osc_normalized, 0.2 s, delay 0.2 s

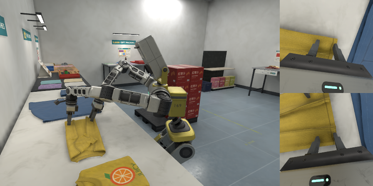R 502 26 819, 39 17 -91, 41 -91 0, 45. L 631 84 818, 17 8 -98, 41 -91 0, 45. Base. Camera 170 1057 1295, 0 -96 -27, -100 -1 1

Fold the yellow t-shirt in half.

[-0.007, 0.011, 0.005, 0.007, 0.009, 0.000, 0.29, -0.003, 0.007, 0.000, 0.011, -0.007, 0.000, 0.29, 0.000, 0.000, 0.000]
